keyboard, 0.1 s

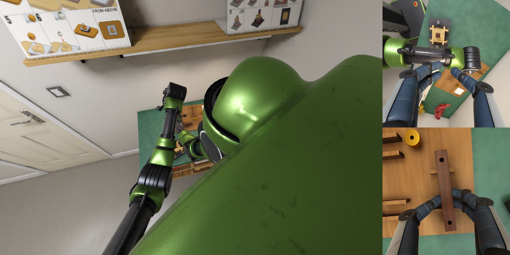R -78 922 619, 32 95 4, 14 0 -99, 17, tips 0 -16 145, 12 18 147, -12 18 146. L -102 599 467, 1 100 -1, -56 1 83, 16, tips 0 17 146, 12 -16 146, -12 -16 147. Base. Head -54 57. Camera 1801, 0 84 54, 100 0 0

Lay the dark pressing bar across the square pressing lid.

R> a1 r7 s2 i1 q1 j1 x15 thumb 0 -2 1 index 0 1 0 middle 0 1 0
